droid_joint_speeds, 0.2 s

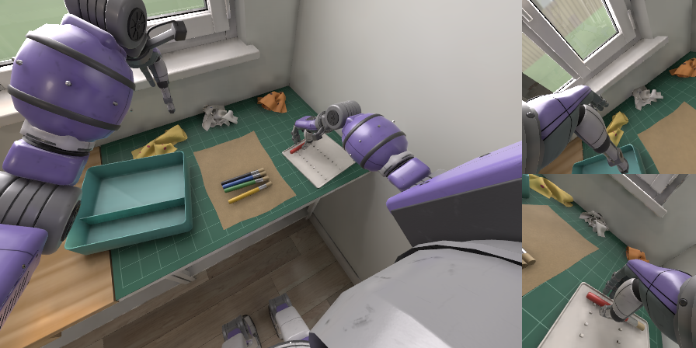R joints 27 41 -12 81 49 -53 -11, 498 -365 50, 0 0 -100, 98 19 0, 22, tips 15 29 125, 24 65 126, 6 65 125, -10 40 66. L joints 73 7 -43 85 21 -97 42, 581 11 306, 0 0 -100, -100 0 0, 96, tips 15 12 123, 21 -106 124, 4 -106 125, -13 -107 122. Torso joints 518. Base. Head -23 56. Camera 94 -28 601, 51 -22 -83, -40 -92 0

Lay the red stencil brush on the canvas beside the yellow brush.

[0.23, 0.01, -0.04, -0.46, 0.29, 0.07, -0.45, 0.77, 0.000, 0.000, 0.000, 0.000, 0.000, 0.000, 0.000, 0.000, 0.000, 0.000, 0.000, 0.000, 0.00, 0.00, 0.00, 0.00, 0.00, 0.00, 0.00, 0.00, 0.000, 0.000, 0.000, 0.000, 0.000, 0.000, 0.000, 0.000, 0.000, 0.000, 0.000, 0.000, 0.000, 0.000, 0.000, 0.00, 0.00, 0.00]
